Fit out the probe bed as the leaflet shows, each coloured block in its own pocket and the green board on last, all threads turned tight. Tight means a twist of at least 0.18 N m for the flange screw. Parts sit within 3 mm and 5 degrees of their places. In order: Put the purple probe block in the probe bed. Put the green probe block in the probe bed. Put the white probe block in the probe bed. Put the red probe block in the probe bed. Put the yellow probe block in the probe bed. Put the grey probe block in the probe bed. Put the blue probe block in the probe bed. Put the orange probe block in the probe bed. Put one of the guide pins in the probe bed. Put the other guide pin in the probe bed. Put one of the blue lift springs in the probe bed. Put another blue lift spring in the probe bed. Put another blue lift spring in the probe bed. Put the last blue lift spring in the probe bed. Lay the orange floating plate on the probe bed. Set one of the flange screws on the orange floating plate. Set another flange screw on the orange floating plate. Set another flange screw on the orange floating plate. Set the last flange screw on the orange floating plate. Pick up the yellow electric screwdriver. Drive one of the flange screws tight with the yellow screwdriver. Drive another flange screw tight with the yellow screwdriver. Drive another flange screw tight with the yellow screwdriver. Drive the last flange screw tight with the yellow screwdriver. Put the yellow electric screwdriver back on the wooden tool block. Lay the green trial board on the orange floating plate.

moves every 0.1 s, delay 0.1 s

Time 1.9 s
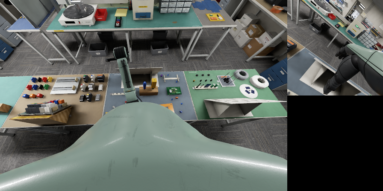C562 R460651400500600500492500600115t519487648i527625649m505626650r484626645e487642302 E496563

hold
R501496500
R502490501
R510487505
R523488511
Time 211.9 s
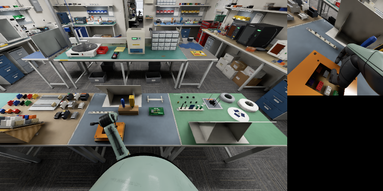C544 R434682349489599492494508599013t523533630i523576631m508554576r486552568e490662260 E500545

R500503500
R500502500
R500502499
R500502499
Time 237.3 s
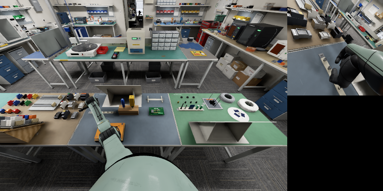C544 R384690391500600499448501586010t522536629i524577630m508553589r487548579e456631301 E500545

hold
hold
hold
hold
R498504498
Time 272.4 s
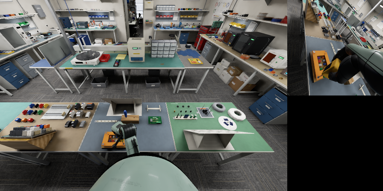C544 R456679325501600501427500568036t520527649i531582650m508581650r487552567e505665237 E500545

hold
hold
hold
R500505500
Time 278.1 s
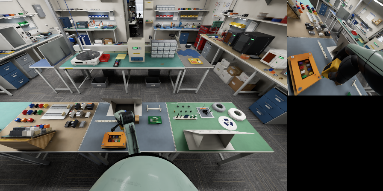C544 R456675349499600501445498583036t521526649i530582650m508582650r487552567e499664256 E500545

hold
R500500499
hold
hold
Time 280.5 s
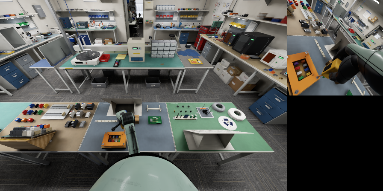C544 R457679352499600503447497585036t519527649i531581650m508582650r487552567e499664255 E500545

R500506499
hold
hold
R500505500
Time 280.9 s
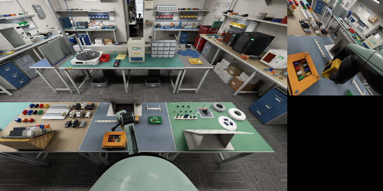C544 R457679351499600503447497585036t519527649i531581650m508582650r487552567e499664255 E500545

hold
hold
hold
R500505499
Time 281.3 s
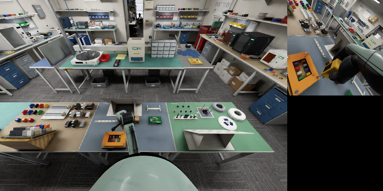C544 R457679351499600503447497585036t519527649i531581650m508582650r487552567e499664255 E500545

hold
R500506500
Rt504527493i499486496
R501505499
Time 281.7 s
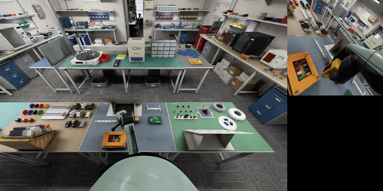C544 R457679352499600503447497585036t519527649i531581650m508582650r487552567e499664255 E500545

hold
R500505500
R500506500
hold
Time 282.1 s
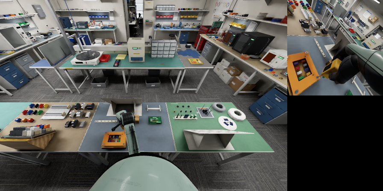C544 R457679351499600503447497585036t519526649i531581650m509582650r487552567e499664255 E500545

R500505499
hold
hold
R500506500
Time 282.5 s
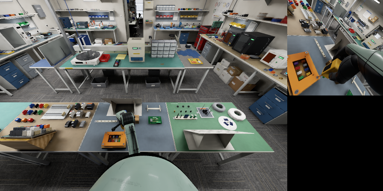C544 R457679351499600503447497585036t519526649i531581650m509582650r487552567e499664255 E500545

hold
hold
R500505499
hold
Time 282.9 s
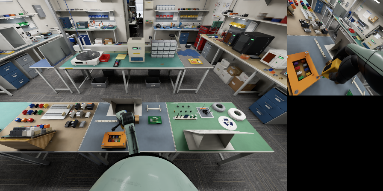C544 R457679351499600503447497585036t519526649i531581650m509582650r487552567e499664255 E500545

Rt504528493
R500506500
hold
hold
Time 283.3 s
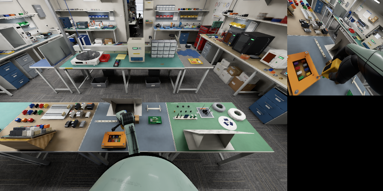C544 R457680352499600503447497585036t520527649i531581650m509582650r487552567e499664255 E500545

hold
R500505499
hold
hold
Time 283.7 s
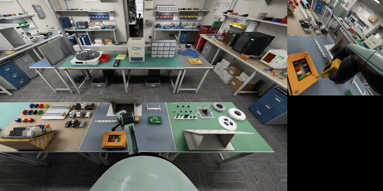C544 R457680351499600503447497585036t520527649i531581650m509582650r487552567e499664255 E500545

R500506500
R500505500
Rt505528493
hold
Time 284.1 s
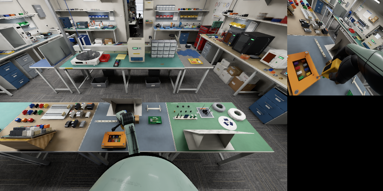C544 R457680351499600503447497585036t518526649i532581650m509582650r487552567e499664255 E500545

R500506500
Rt510528493i497488497m498485495
hold
Rt516529492
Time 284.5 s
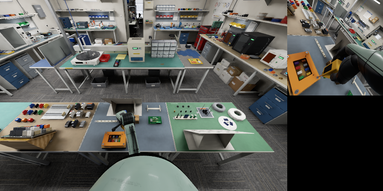C544 R457680351499600503446497584035t511526648i531578649m509583650r487552567e499664255 E500545

Rt519530493i498492498
hold
Rt521530492
hold
R501504500499499500500t522530492
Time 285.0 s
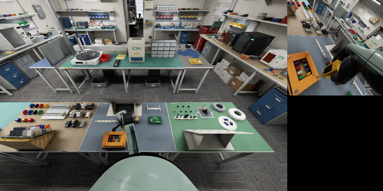C544 R457680351499600503445497583036t511526648i530577650m509583650r487552567e499664255 E500545

R500502500499491500500
R499500500500486500500
R499499500500485500500t519530492i498489497
R499499500499485500500
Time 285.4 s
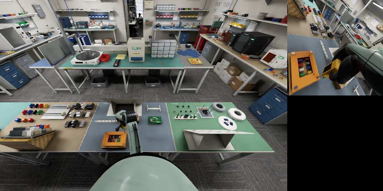C544 R457680351499600503428497570036t520526649i530580650m508582650r487552567e499664258 E500545

R498499500500484500500
R499498500500486500500t510529492i498486496m499487495
R499498499500489500500
R499497500500491500500t504528492i499484495
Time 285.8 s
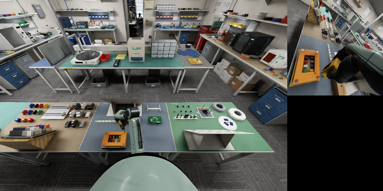C544 R456680351499600502414498551035t528526649i530582651m507579649r487552567e499662263 E500545

R499497500500491500500t501528492m500490496
R499496500500492500500
R500495500500493501500t498528492
R500493499499495501500
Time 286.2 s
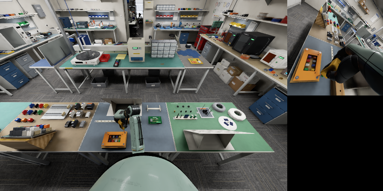C544 R456678351498600502408497539035t528526649i530582650m508579649r487552567e499662267 E500545

R500490499499498500500t497528492
R496488500500502500500
R487489501500506500500t497528493
R476492501500510500500
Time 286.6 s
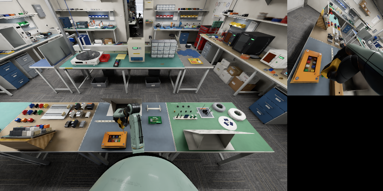C544 R453674351498600502409498542036t526526649i530582650m508580650r487552567e498661269 E500545

R466496502501514500500
R460498502501516500500
R459499500501517500500t499529492i499486496
R460499495502518500500
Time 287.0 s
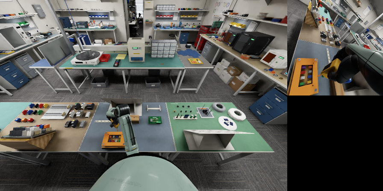C544 R437673352499600502422498562036t524526649i530581650m508580650r487552567e493661267 E500545

R461499489502518500500
R464498481501517500500
R469498473501517500500t499528492
R475499468502517500500
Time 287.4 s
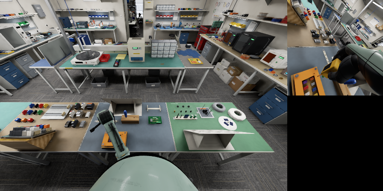C544 R420673342501600504444497583036t522526649i531581650m508581650r487552567e487662262 E500545

R480499464501517500500
R483500463500516500500
R485502466500515500500
R488504473500512499500
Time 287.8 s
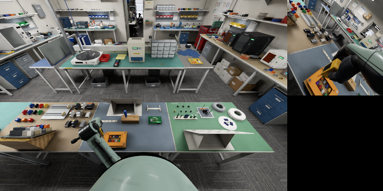C544 R413674327502600505466496594036t521526649i531581650m508582650r487552567e486663255 E500545

R492505483500508499500
R496505491
R499503497499501500500
R501501500
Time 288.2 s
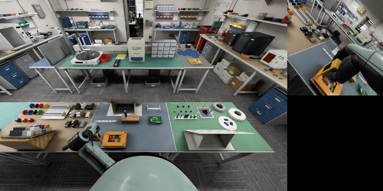C544 R411676323503600505471496596036t521526649i531581650m508582650r487552567e485663253 E500545

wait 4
R500499500
hold
hold
R501500499
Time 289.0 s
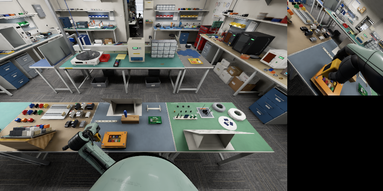C544 R411677323503600504471497596036t521526649i531581650m508582650r487552567e485663253 E500545

R502501498
R502501498
R501501499t499528492
R501502500
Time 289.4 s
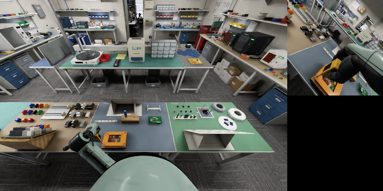C544 R412677323503600505471497596036t521526649i531581650m508582650r487552567e486663252 E500545

R500502500
R500501500
R500501500
hold
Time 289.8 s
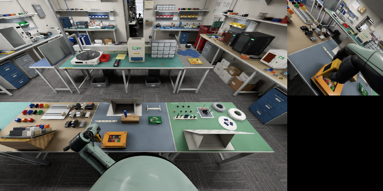C544 R412678323503600505471497596036t519527649i531581650m508582650r487552567e487663252 E500545

hold
hold
R501502500
R501504500t502528492i498487497m499486495
R501506499
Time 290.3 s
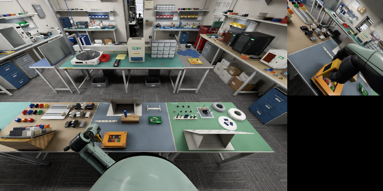C544 R411679323503600505471496596036t518527649i530581650m508582650r487552567e487663252 E500545

R500507499
R500507500
R500508500
hold
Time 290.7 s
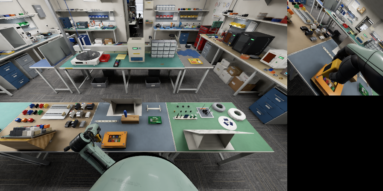C544 R411679323503600505471496596036t518526648i530581650m508582650r487552567e487663252 E500545

R501507500
R501506500
hold
R500505500t503528493
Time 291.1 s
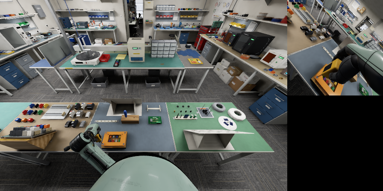C544 R411679323503600505471496596036t518526648i530581650m508582650r487552567e487663252 E500545

hold
R501505499
hold
R501505500
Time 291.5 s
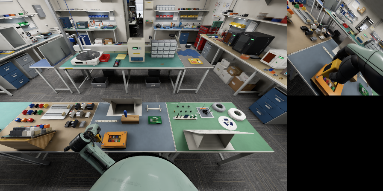C544 R411679323503600505471496596036t519526649i530581650m508582650r487552567e487663252 E500545

hold
R500506500
hold
hold
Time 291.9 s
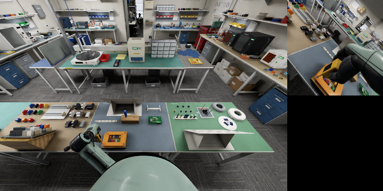C544 R411679323503600505471496596036t519526649i530581650m508582650r487552567e487663252 E500545

hold
hold
R501506500
hold
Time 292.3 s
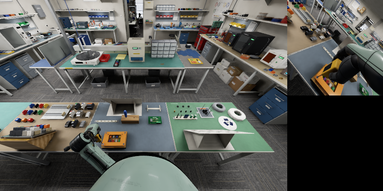C544 R411679323503600505471496596036t519526649i530581650m508582650r487552567e487663252 E500545

hold
R501506500
hold
R501507499
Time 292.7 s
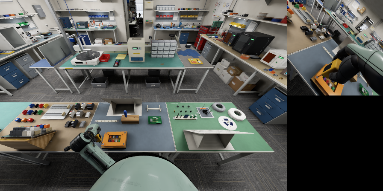C544 R411679323503600505471496596036t519526649i530581650m508582650r487552567e487663252 E500545

Rt504528493
R501506500500500499500
hold
hold
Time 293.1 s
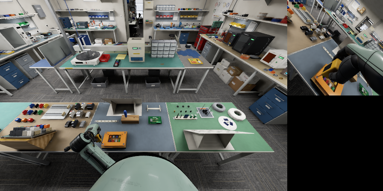C544 R411680323503600505471496596036t519526649i530581650m508582650r487552567e487663252 E500545

hold
hold
R501507500
hold
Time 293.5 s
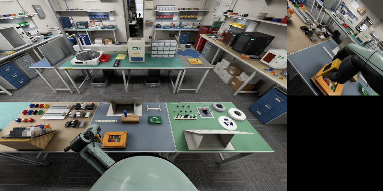C544 R411680323503600505471496596036t519526649i530581650m508582650r487552567e487663252 E500545

hold
hold
hold
hold
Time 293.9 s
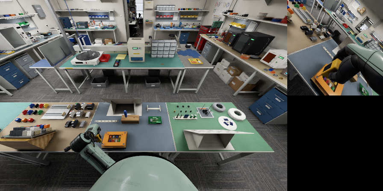C544 R411680323503600505471496596036t519526649i530581650m508582650r487552567e487663252 E500545

hold
hold
R501506500t509528493i499489497
Rt513529493i499491498
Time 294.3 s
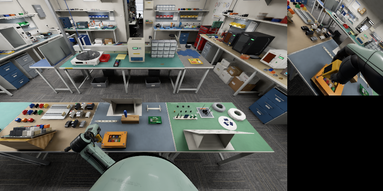C544 R411680323503600506469495595035t509526648i531576649m509583650r487552567e488663252 E500545

R502506501t517530493i499494498
Rt519530493m498484495
hold
Rt520530492i498493498
Rt521530492
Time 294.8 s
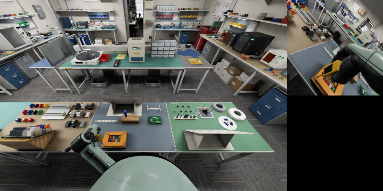C544 R411680323503600506468495595036t510526648i530577649m509584650r487552567e488663251 E500545

hold
Rt523531492
hold
R501505500499499500500
R501503500499492500500
R501501500499487500500
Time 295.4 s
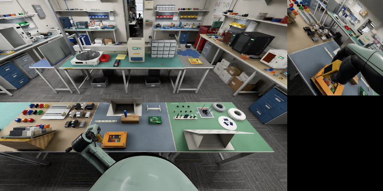C544 R411680323502600506458496591036t515526648i530579649m508583650r487552567e489664251 E500545

R500500500500486500500
R499500500500486500500t517530492i498489498
R499499500500485500500
R500499500500486500500
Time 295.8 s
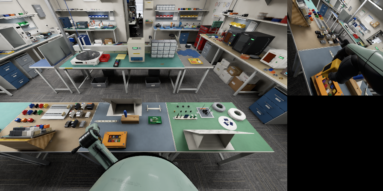C544 R411680323501600506439496579036t523526649i530581651m508581650r487552567e492664250 E500545

R500499500500489500500i498485496m499487495
R500499500500491500500t506529492
R500498500500491500500t503528492m500489496
R500497500500492500500
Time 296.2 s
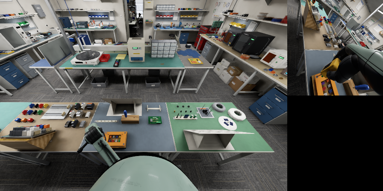C544 R412680323501600506425496566035t529527649i529582651m507579649r487552567e493664251 E500545

R500496500500494500500t499528492i500484495
R500493500500496500500
R500489500499498501500t497528492
R500487503499503501500
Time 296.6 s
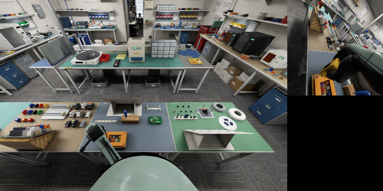C544 R411676323499600506422496562035t528526649i530582650m508580650r487552567e492664253 E500545

R500490508500510500500t497528492
R500493513500514499500
R499495517500516499500t497528492i499485496
R499497519500517500500
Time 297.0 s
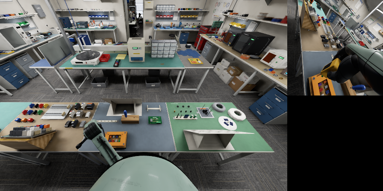C544 R411674328501600505435497576036t525527649i530582650m508581650r487552567e488663256 E500545

R499498519501518500500
R500498518501518499500
R499498518501517499500t498528492
R499499518500517500500
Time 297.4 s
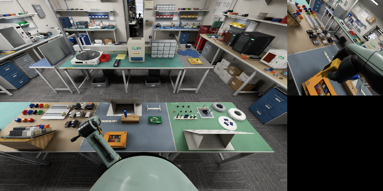C544 R411674338503600505461497592036t523527649i531582650m508582650r487552567e482661260 E500545

R499500518500517500500
R500500519501517499500
R500501518501518499500
R499502516500516500500
